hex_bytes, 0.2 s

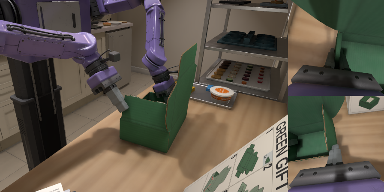R -51 320 591, 58 77 -28, -41 -3 -91, 0. L 138 416 770, 43 88 -19, -44 1 -90, 14. Base. Camera 443, 2 43 90, 100 -4 0

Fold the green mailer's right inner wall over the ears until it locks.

7F982E7F786282A79DFFF7FB800803800800800F50800800800
